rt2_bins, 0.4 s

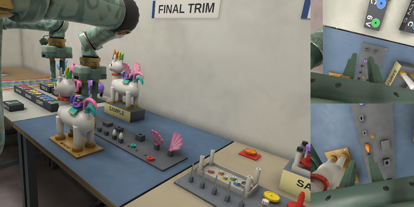R 478 60 129, -1 -1 -100, 100 -7 -1, 28. L 482 289 181, 0 0 -100, 100 -7 0, 25. Base. Camera -50 -652 355, 77 59 -25, 62 -78 8

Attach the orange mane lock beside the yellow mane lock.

0 140 130 90 128 128 128 189 128 128 128 128 128 128 196 128 128 128
